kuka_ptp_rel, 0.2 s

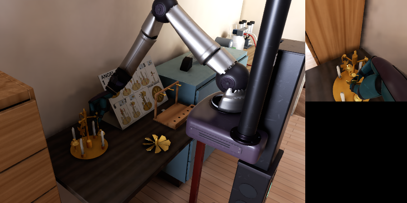R joints -5 54 4 93 -102 -40 93, 545 233 144, -32 42 -85, 79 62 0, 0, tips 15 37 124, 17 50 125, 7 45 65, -10 41 58, -22 41 52. Torso joints 766. Base. Camera -196 796 740, 53 -69 -49, -79 -62 2

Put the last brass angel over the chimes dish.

PTP_REL {A1 -0.33, A2 0.05, A3 0.08, A4 -0.14, A5 0.12, A6 0.25, A7 0.19}
GRIP(0.2)
